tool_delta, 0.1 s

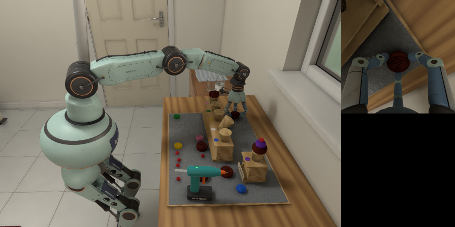R 332 700 1029, 5 100 1, 94 -5 33, 49, tips 0 -31 146, 29 17 146, -28 16 146. Base. Camera 1487, -2 56 83, 100 3 0

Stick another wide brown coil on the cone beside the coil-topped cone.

R498491457499500506485t500508498i490494497m510494497 B500500500
